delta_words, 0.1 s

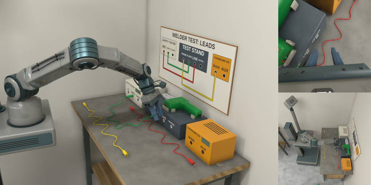R 99 587 1198, 37 92 -16, -47 4 -88, 38. Base. Camera 1482, 0 36 93, 100 -1 0

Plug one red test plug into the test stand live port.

R right 24 down 1 near 55 tipnear 1 cw 8 B500500500
